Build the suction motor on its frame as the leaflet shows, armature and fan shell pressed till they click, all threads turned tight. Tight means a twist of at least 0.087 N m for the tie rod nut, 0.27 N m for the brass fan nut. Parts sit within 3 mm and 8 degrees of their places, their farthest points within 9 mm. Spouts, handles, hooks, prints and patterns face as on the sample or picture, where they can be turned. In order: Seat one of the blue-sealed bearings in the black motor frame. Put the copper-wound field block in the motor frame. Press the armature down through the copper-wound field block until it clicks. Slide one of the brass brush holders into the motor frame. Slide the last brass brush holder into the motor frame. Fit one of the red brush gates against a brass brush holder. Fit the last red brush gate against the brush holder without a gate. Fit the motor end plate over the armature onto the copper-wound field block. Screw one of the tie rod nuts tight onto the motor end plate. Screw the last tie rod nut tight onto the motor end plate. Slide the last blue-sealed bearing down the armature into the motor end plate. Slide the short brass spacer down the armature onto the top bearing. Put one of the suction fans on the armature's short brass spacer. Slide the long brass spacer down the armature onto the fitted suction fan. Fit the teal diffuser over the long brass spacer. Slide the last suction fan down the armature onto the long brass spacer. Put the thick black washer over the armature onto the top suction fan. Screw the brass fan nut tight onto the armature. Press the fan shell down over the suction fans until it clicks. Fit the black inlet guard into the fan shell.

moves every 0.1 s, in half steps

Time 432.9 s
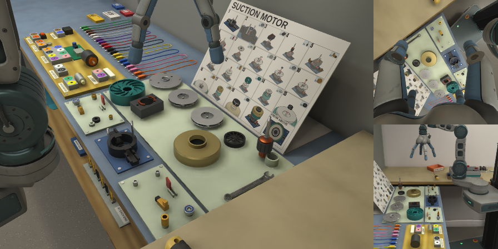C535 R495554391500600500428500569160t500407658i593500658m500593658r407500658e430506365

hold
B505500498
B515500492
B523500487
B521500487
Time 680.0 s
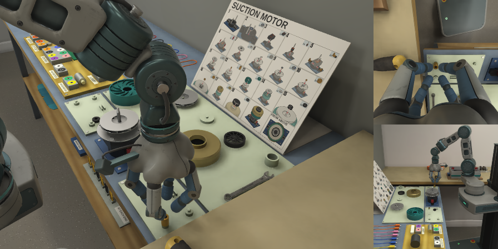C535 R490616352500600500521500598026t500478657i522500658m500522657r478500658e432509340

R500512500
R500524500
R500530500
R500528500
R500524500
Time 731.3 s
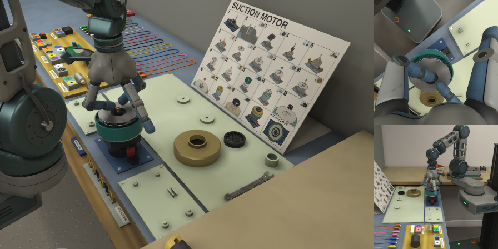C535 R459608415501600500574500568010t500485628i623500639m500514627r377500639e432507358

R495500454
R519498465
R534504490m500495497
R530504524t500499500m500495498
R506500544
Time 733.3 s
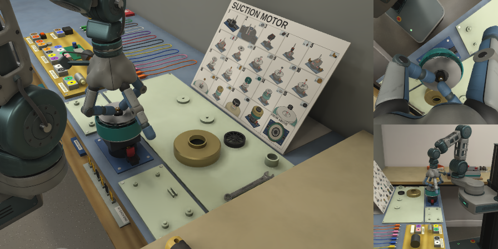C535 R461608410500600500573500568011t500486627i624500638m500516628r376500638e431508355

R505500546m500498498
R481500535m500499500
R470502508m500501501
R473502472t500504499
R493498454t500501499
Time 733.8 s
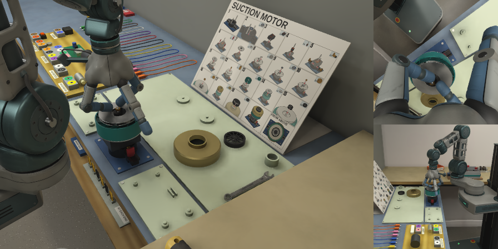C535 R458609414501600500573500568010t500485627i624500638m500514627r376500638e431508356

R519498465t500501500
R534504492t500499500m500495496e514498513
R530504526m500494497
R506502542m500497498
R481500535m500499500
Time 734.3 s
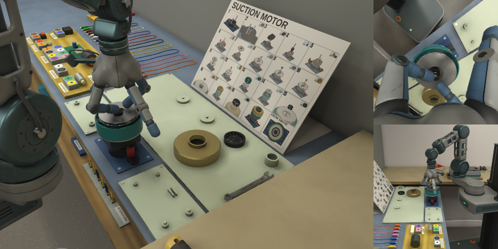C535 R462608413500600499574501568012t500483628i624500638m500514627r376500638e433508358

R470500508t500503499
R472502474t500504498
R493500454
R519500463
R532504492t500499500m500495496
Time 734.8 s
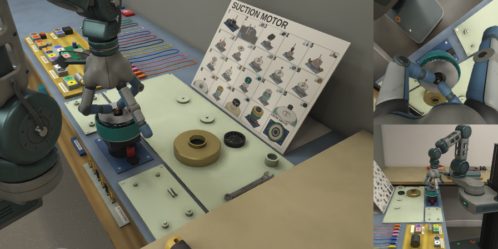C535 R460608410501600501573499568013t500486627i624500638m500518629r376500638e431508353

R528504526t500499500m500495497
R505500546
R481500535m500499500
R470500506t500503499
R473502472t500504499m500501501
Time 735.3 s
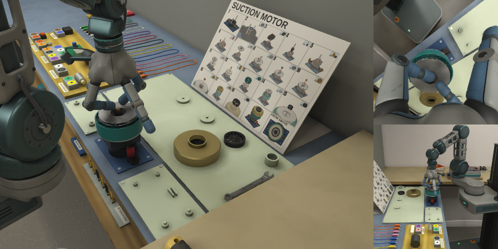C535 R459608415501600500573500568010t500484628i624500638m500514627r376500638e433508358

R495500454t500501500
R519500465
R534504490m500495496
R528504526m500495497
R505500546m500497498
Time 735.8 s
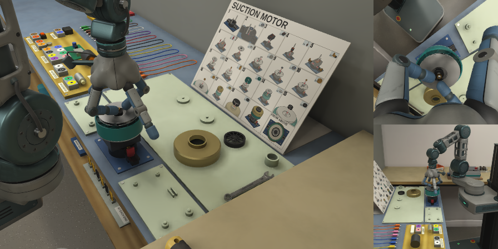C535 R462608411500600500574500568011t500486628i624500638m500516628r376500638e432508357

R481500535m500499500
R470502506
R473502472t500504498m500501501
R495498454t500501499
R519500465
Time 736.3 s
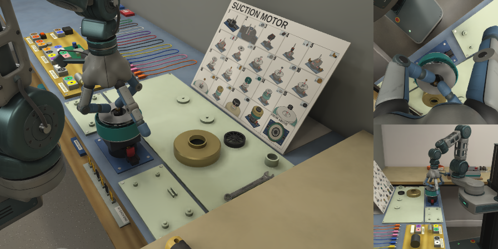C535 R458608412501600501573498568014t500486627i624500638m500519631r376500638e431508354

R532504494m500495496
R528504526m500494497
R506500544m500497498
R483500535m500499500
R485500513
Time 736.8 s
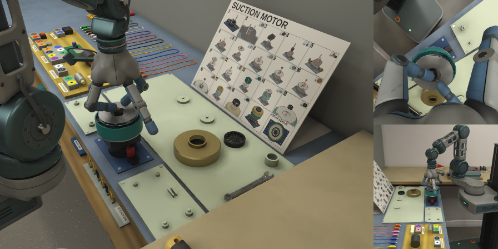C535 R462608414500600500574500568012t500483629i624500638m500514627r376500638e433508359

R495502483m500501501
R499500475
R501500486
hold
hold
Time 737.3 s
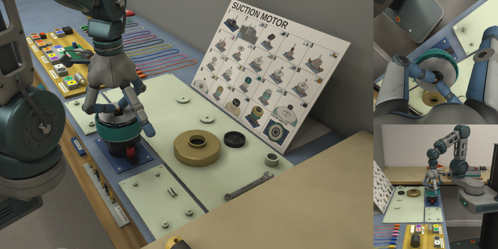C535 R460608413501600500574500568010t500486627i624500638m500514628r376500638e432508356

hold
hold
R487500495
R478500488
R494500478
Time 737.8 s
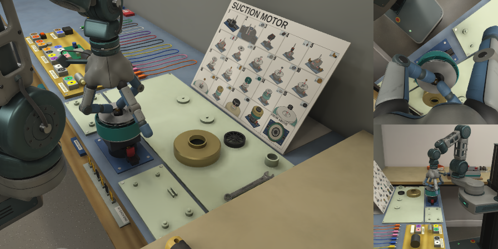C535 R459608412501600500574499568012t500486627i624500638m500516628r376500638e431508354

R515502474m500497498
R529504496m500495497
R529504528500500502500m500494497
R506502544m500497498
R479500535m500499500
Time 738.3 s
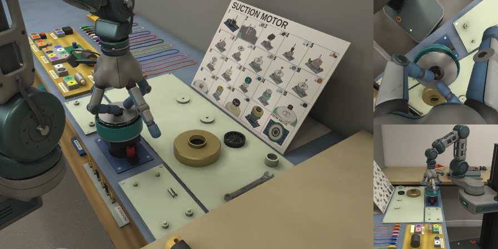C535 R463608413499600499574501568012t500482629i624500638m500514627r376500638e433508359

R468500508m500501501
R472502474t500504499
R495500454t500501500
R519500465
R534504490m500495497
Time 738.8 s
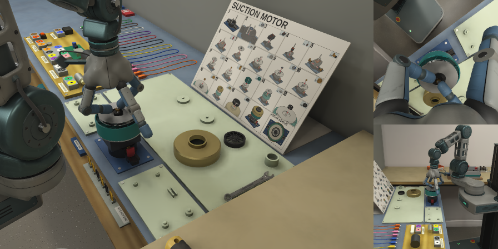C535 R460608410501600501573499568013t500486627i624500638m500518629r376500638e430508354

R530504524m500495497
R506500544m500497498
R481500535m500500499
R468500510t500503498
R472502474t500503498m500501501
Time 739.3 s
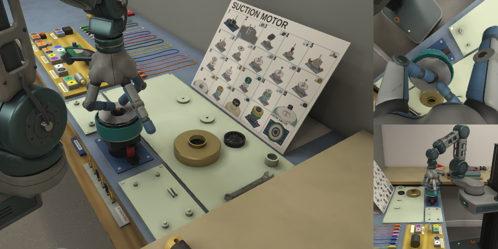C535 R460608415500600500573500568011t500484629i624500638m500514627r376500638e432508358

R495500454
R519500465
R532504492m500495497
R530502526m500494497
R506500544m500497498
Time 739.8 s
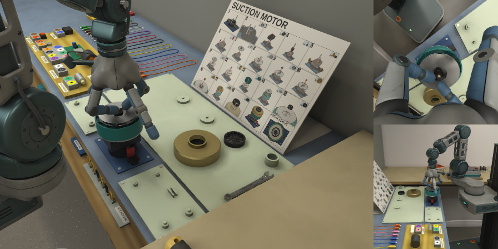C535 R463608412500600500573500568010t500485627i624500638m500515628r376500638e432508357

R481500535m500500499
R468500510m500501500
R470502474
R495500454
R519500465
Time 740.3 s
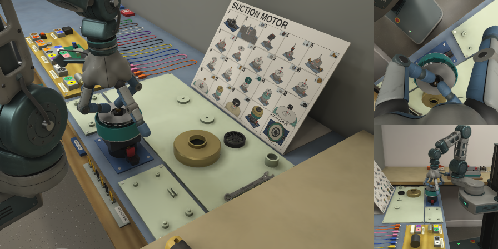C535 R457608413500600501573499568013t500486627i624500638m500517629r376500638e430508354

R534504490m500495497
R530502526m500494497
R505500546m500497499
R481500535m500499500
R468500508
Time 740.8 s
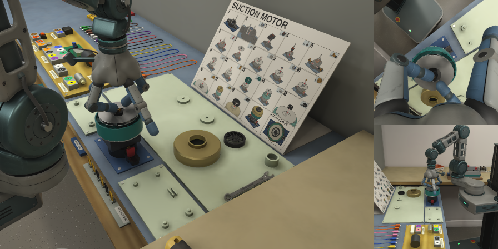C535 R461608415500600500573500568012t500483629i624500638m500514627r376500638e432508359

R472502474m500501500
R494500456
R519500463
R534504490m500495497
R530502526
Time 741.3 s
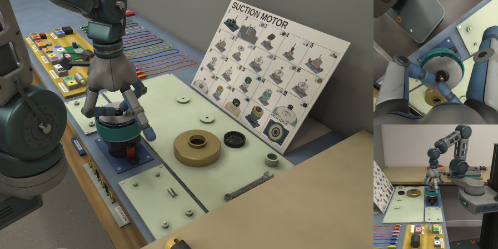C535 R462608410500600500573500568012t500486627i624500638m500516628r376500638e431508355

R505500546
R479500535
R468500510m500501500
R472502474m500501500
R495500454
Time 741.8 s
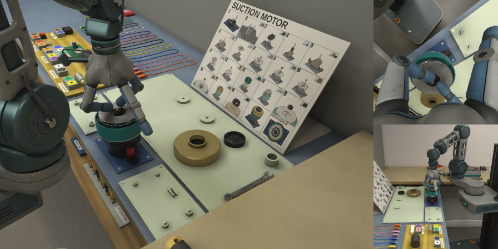C535 R459609414500600500573500568010t500485627i624500638m500514627r376500638e431508356

R519498465e498498479
R532502492m500495497
R530502526m500494497
R507502548m500497499
R481500537m500499500
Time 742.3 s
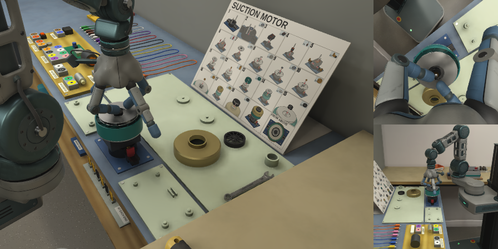C535 R463609413499600499574501568013t500482629i624500638m500514627r376500638e433507359

R468498510m500501500
R470502474t500504498
R495500452
R519500463t500500501
R534504490t500499500m500495497
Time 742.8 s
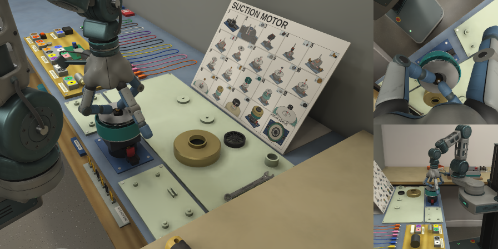C535 R460608410500600501573499568014t500486627i624500638m500519630r376500638e431508353

R529502528m500494496
R505500546
R481500535m500499500
R468500506t500504498
R471502472m500501501
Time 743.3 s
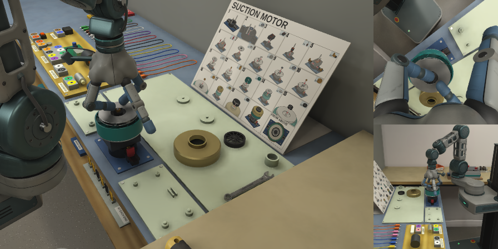C535 R459609415500600500573500568011t500484628i624500638m500514627r376500638e432507358

R495498454
R519498465
R539504487m500496497
R545504509m500495496
R511500537
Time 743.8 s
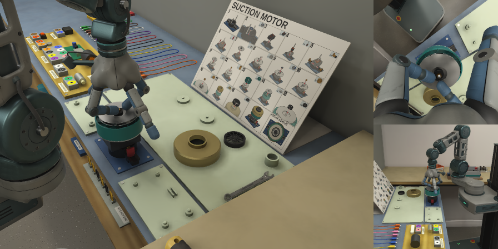C535 R462608411500600500573500568011t500486627i624500638m500516628r376500638e432507357

R480500539t500499500m500499499
R476500520t500502499
R479500504502492498500
R481500503500460498500
R498502491498426500500
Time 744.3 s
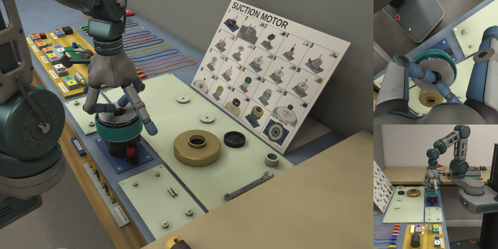C535 R460609413500600501565499576009t500486627i624500638m500514627r376500638e432507357

R503502494498410500500
R500500498500406500500
R500500498500406500500
R503500496500406500500
R502500500500406500500
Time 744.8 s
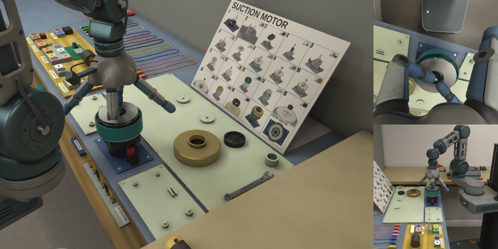C535 R461609412500600500486500599009t500486627i624500638m500514627r376500638e432507357

R500500500500412500500
R500500500500444500500
R500500500500478498500
hold
hold
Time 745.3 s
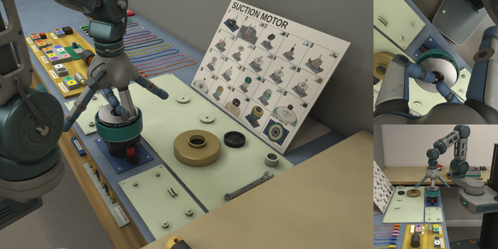C535 R461609412500600500446500584009t500486627i624500638m500514627r376500638e432507356

Rt500505500m500496500
R500500500498502502500
Rt500505500m500495500
R500502500500502500500t500505500m500501500
Rt500505495i499500501m500492493r501500501
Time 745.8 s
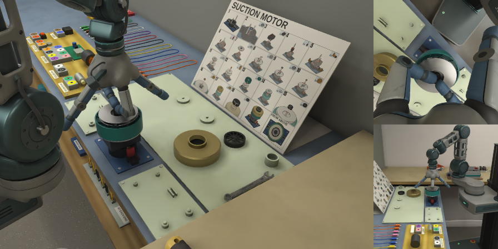C535 R461609412500600500447500585003t500490628i624500638m500512628r376500638e432507357

Rt500509489i496500504m500485484r504500504
Rt500512485i493500506m500479476r507500506
Ri493500506m500480477r507500506
Ri493500506r507500506
Ri493500505r507500505
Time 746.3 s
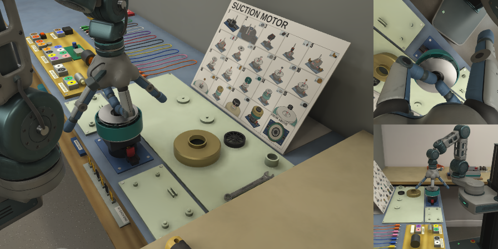C535 R461609412500600500447500585003t500490627i617500644m500512627r383500644e432507357

Ri493500505r507500505
hold
Ri493500504r507500504
hold
Ri494500503r506500504
